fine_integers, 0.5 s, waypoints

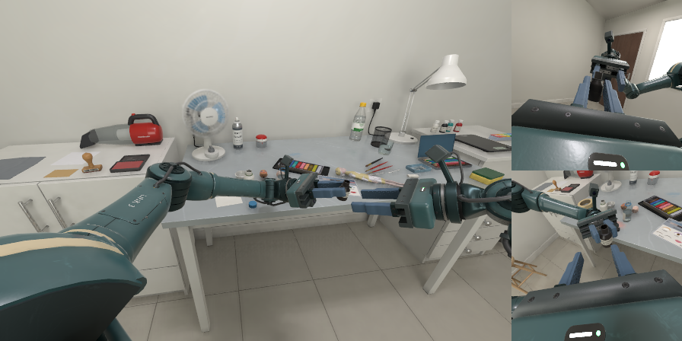R 538 87 177, 7 90 -42, 100 -8 0, 51. L 564 140 173, 6 -93 37, -100 -7 -1, 24. Camera 102 54 456, 70 52 -48, 59 -80 0
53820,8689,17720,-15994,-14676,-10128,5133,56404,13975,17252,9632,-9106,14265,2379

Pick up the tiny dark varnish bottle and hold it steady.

53819,8681,17717,-15994,-14673,-10129,5133,54241,13571,17622,8368,-9171,13237,0
